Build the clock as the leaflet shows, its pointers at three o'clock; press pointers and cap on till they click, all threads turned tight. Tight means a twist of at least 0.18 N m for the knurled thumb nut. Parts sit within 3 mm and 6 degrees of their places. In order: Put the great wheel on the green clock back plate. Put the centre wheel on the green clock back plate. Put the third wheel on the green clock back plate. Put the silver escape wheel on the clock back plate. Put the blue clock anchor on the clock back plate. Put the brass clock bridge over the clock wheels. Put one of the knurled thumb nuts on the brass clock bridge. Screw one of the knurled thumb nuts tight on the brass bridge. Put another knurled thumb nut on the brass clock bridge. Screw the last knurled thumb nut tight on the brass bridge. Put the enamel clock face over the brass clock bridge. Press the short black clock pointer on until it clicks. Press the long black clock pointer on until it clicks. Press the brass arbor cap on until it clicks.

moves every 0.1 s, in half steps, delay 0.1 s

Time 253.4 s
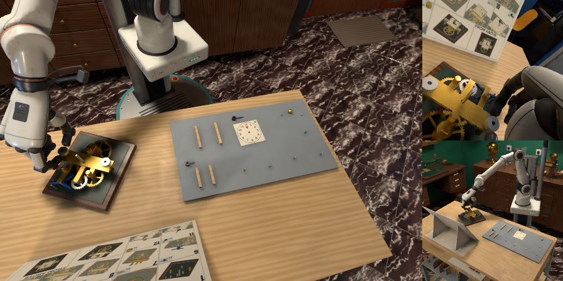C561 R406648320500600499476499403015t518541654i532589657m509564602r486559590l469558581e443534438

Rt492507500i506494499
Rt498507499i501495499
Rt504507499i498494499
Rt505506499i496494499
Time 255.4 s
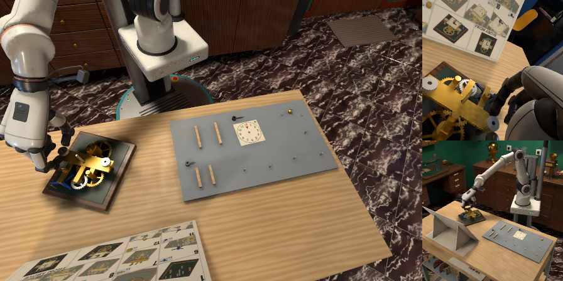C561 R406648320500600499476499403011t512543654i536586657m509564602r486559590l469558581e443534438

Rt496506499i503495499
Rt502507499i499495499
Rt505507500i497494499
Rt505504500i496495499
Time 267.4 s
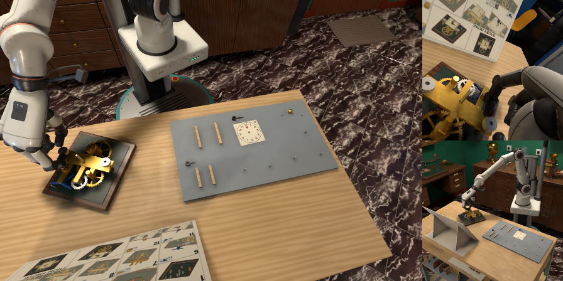C561 R405648320501600499476499403002t509549654i539581656m509564602r486559590l469558581e442534438

Rt504503500i497496499
Rt505502499i497497498
Rt506501499i496497498
Rt508500499i495498498
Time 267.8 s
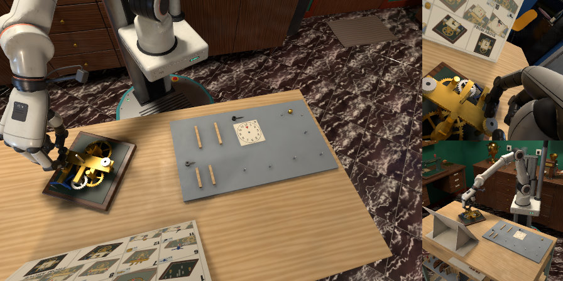C561 R406648320500600499476499403001t511550654i536581656m509564602r486559590l469558581e442534438

Rt509501499i494498498
Rt509501499i494498498
Rt509502499i495497498
Rt508503498i496496498
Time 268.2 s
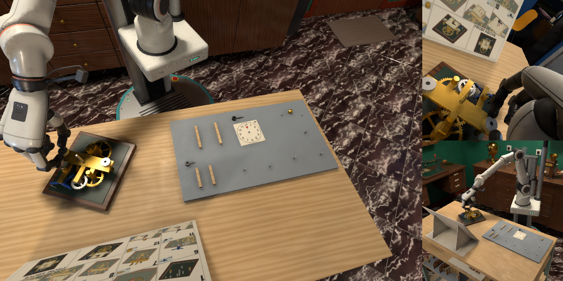C561 R405648320500600499476499403006t517546654i529584656m509564602r486559590l469558581e442534438

Rt507504498i498496498
Rt504497500i499503500
Rt502494500i500505500
Rt500495500i501505500
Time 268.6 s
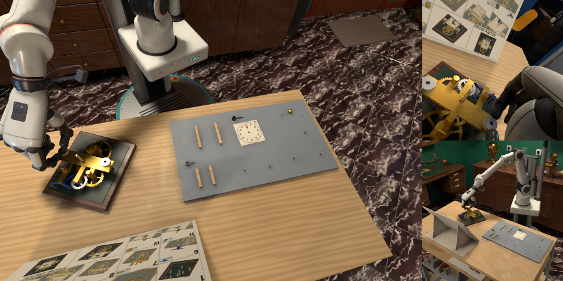C561 R405648320501600499476499403010t523544654i526586656m509564602r486559590l469558581e442534438

Rt494498500i506501500
Rt489503500i511497500
Rt486506500i512494500
Rt491507500i508494500
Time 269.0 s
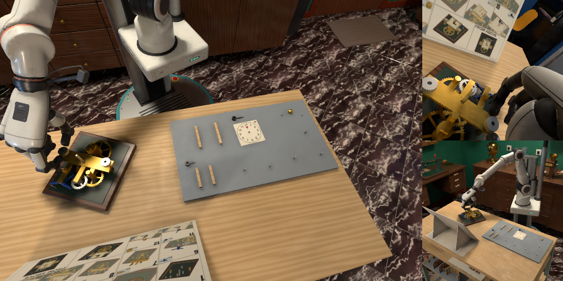C561 R406648320500600499476499403010t511543654i537585656m509564602r486559591l469558581e443534438

Rt497506500i502495500
Rt503507499i498495499
Rt505507499i496494499
Rt505504499
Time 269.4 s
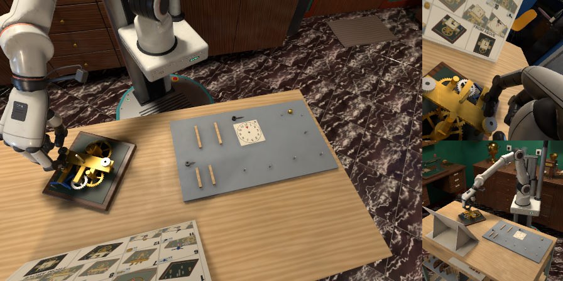C561 R406648320501600499476499403000t509551654i538580656m509564602r486559591l469558581e442534438

Rt505502499i497497498
Rt505501499i496497498
Rt507501499i495498498
Rt509500499i495498498
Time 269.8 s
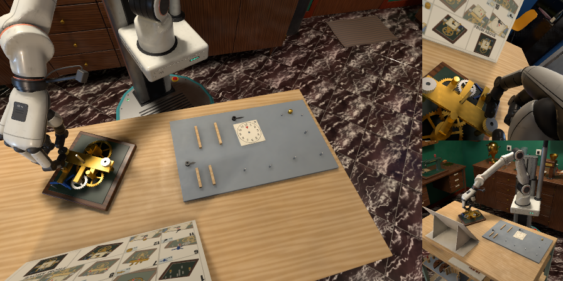C561 R406648320500600499476499403001t511550654i535581657m509564602r486559590l469558581e442534438

Rt509501499i494498498
Rt510502499i495497498
Rt509503499i496497498
Ri497496498
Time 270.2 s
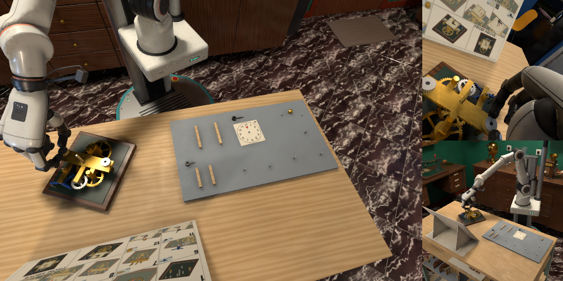C561 R405648320500600499476499403007t519546654i527584656m509564602r486559590l469558581e442534438

Rt504498500i498501500
Rt502495500i499505500
Ri501505500
Rt496497500i504503500
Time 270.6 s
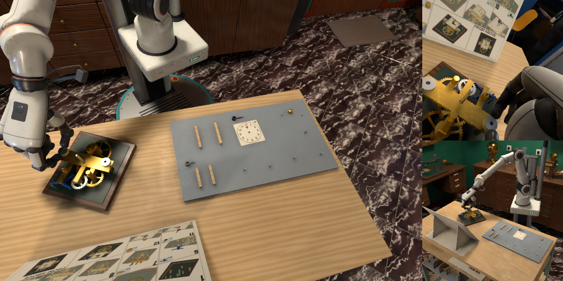C561 R406648320501600499476499403012t523542654i525588656m509564602r486559591l469558581e442534438

Rt490501500i509499500
Rt487504500i512495500
Rt489506500i511494500
Rt495506499i504494499
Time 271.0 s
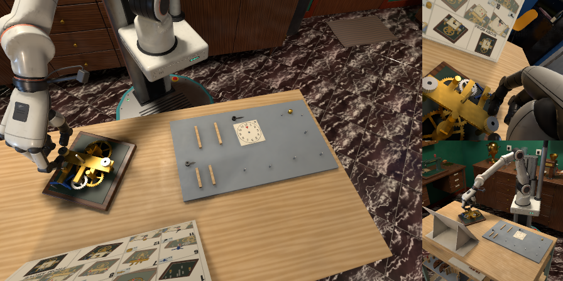C561 R405648320500600499476499403008t509545654i538584656m509564602r486559590l469558581e442534438

Rt501507499i500495499
Rt505507499i497494499
Rt505505500i496495499
Rt504502500
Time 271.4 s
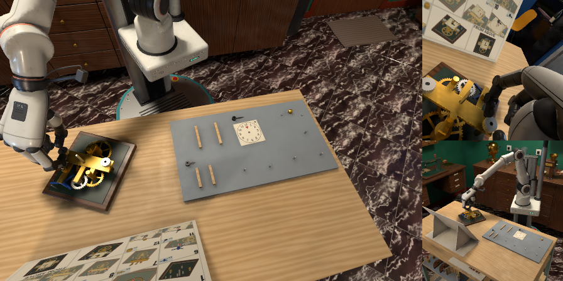C561 R406648320501600499476499403000t510551654i538580656m509564602r486559590l469558581e442534438

Rt505501499i496497498
Rt507500499i496497498
Rt508500499i495498498
Rt509501499i495498498
